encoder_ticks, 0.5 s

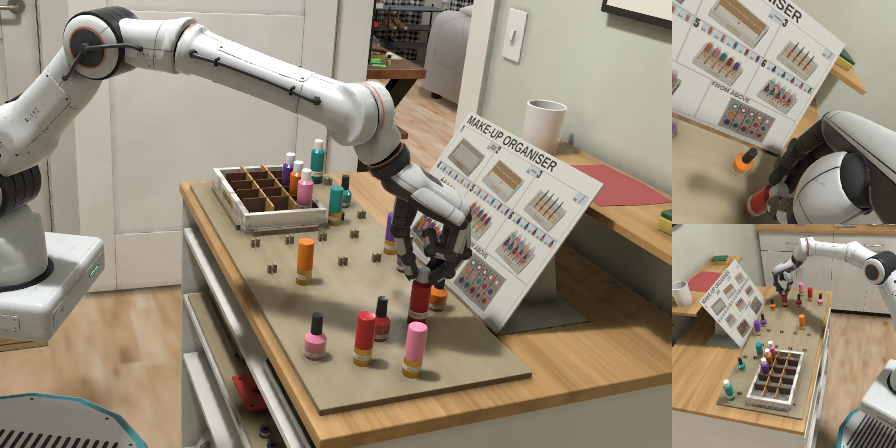R joints 14 34 67 6 53 -47, 812 -107 116, 0 0 -100, 98 17 0, 11, tips 21 50 176, 34 81 178, 9 83 178, -14 57 92, -30 56 83. Torso joints 361. Camera 702 -1221 668, -3 92 -40, 99 7 8
2202,2436,2815,2112,2651,1509,11,21,50,176,34,81,178,9,83,178,-14,57,92,-30,56,83,361

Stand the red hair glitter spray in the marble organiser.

2190,2407,2747,2042,2757,1539,0,23,59,174,32,75,176,9,78,176,-14,58,84,-30,58,76,361
